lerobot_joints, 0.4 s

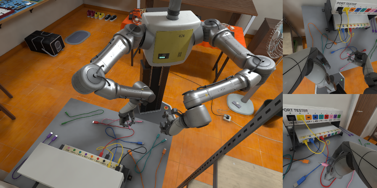R joints 82 56 -117 136 -138 95 21, 420 -310 93, 42 9 -90, 12 -99 -5, 0, tips 18 42 121, 19 61 122, 7 48 68, -11 46 60. L joints 91 24 -82 90 119 -65 68, 495 -148 237, -84 -16 -51, -53 34 78, 11, tips 17 -32 122, 18 -70 123, 7 -47 80, -11 -44 71. Torso joints 773. Base. Camera 879 -369 923, -63 17 -76, 21 98 4
{"right_j1.pos": 82.1, "right_j2.pos": 56.0, "right_j3.pos": -117.3, "right_j4.pos": 136.0, "right_j5.pos": -138.3, "right_j6.pos": 95.4, "right_j7.pos": 21.4, "right_grip.pos": 0, "right_thumb_x.pos": 18.4, "right_thumb_y.pos": 42.1, "right_thumb_z.pos": 121.2, "right_index_x.pos": 19.1, "right_index_y.pos": 61.4, "right_index_z.pos": 122.2, "right_middle_x.pos": 7.1, "right_middle_y.pos": 48.2, "right_middle_z.pos": 67.8, "right_ring_x.pos": -10.8, "right_ring_y.pos": 46.1, "right_ring_z.pos": 60.4, "left_j1.pos": 91.3, "left_j2.pos": 24.4, "left_j3.pos": -82.3, "left_j4.pos": 89.9, "left_j5.pos": 118.8, "left_j6.pos": -65.2, "left_j7.pos": 68.3, "left_grip.pos": 10, "left_thumb_x.pos": 16.6, "left_thumb_y.pos": -31.9, "left_thumb_z.pos": 122.1, "left_index_x.pos": 17.9, "left_index_y.pos": -70.0, "left_index_z.pos": 123.4, "left_middle_x.pos": 7.1, "left_middle_y.pos": -47.2, "left_middle_z.pos": 80.4, "left_ring_x.pos": -10.6, "left_ring_y.pos": -43.5, "left_ring_z.pos": 71.4, "t1.pos": 773.2, "forward.pos": 0.0, "left.pos": 0.0, "turn_left.pos": 0.0}

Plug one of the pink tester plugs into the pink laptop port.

{"right_j1.pos": 82.7, "right_j2.pos": 57.6, "right_j3.pos": -115.2, "right_j4.pos": 137.8, "right_j5.pos": -132.8, "right_j6.pos": 98.3, "right_j7.pos": 25.4, "right_grip.pos": 0, "right_thumb_x.pos": 19.4, "right_thumb_y.pos": 53.7, "right_thumb_z.pos": 116.8, "right_index_x.pos": 21.2, "right_index_y.pos": 49.4, "right_index_z.pos": 116.2, "right_middle_x.pos": 7.1, "right_middle_y.pos": 48.1, "right_middle_z.pos": 68.0, "right_ring_x.pos": -10.8, "right_ring_y.pos": 45.4, "right_ring_z.pos": 60.9, "left_j1.pos": 80.7, "left_j2.pos": 13.4, "left_j3.pos": -84.9, "left_j4.pos": 76.8, "left_j5.pos": 127.5, "left_j6.pos": -56.2, "left_j7.pos": 91.1, "left_grip.pos": 10, "left_thumb_x.pos": 16.4, "left_thumb_y.pos": -31.8, "left_thumb_z.pos": 122.1, "left_index_x.pos": 17.7, "left_index_y.pos": -70.1, "left_index_z.pos": 123.5, "left_middle_x.pos": 6.5, "left_middle_y.pos": -47.3, "left_middle_z.pos": 80.3, "left_ring_x.pos": -10.6, "left_ring_y.pos": -44.0, "left_ring_z.pos": 70.7, "t1.pos": 771.9, "forward.pos": 0.0, "left.pos": 0.0, "turn_left.pos": 0.0}
